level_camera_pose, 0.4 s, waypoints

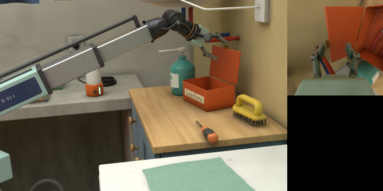R 275 276 1560, 77 56 31, -52 83 -21, 62. Base. Camera 483, -1 28 96, 100 5 0
R569569640577556531448583479062 B500500500

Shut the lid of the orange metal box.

R575573643
